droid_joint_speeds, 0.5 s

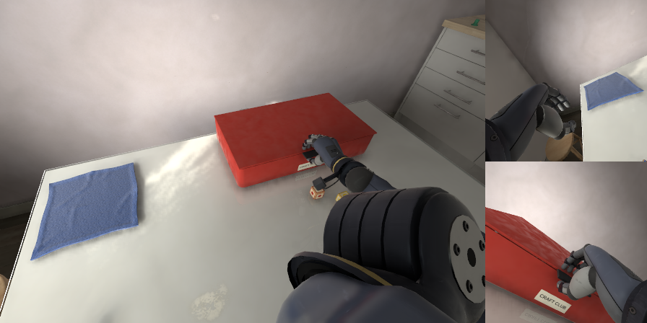R joints 131 147 -140 109 -3 -8 55, 349 -610 106, 58 -28 -77, 69 -34 64, 25, tips 15 27 124, 21 67 125, 4 69 125, -13 68 121, -28 69 109. L joints 45 88 -65 137 11 -31 82, 471 252 225, 41 -26 -87, -87 18 -46, 30, tips 15 -25 124, 21 -69 125, 4 -70 125, -13 -69 122, -28 -72 109. Torso joints 673. Base. Head -45 46. Camera 106 -56 646, 49 -49 -72, -71 -71 0

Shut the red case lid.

[0.02, 0.01, -0.02, -0.02, -0.02, 0.01, 0.01, 0.92, 0.002, 0.013, -0.002, 0.000, -0.004, 0.000, 0.000, 0.003, 0.001, 0.002, -0.007, 0.000, 0.000, -0.008, 0.000, 0.00, -0.01, 0.00, 0.00, 0.00, -0.01, 0.00, 0.69, 0.000, 0.000, 0.000, 0.000, 0.000, 0.000, 0.000, 0.000, 0.000, 0.000, 0.000, 0.000, 0.000, 0.000, 0.000, 0.001, 0.000, 0.000, 0.000, 0.00, 0.00]
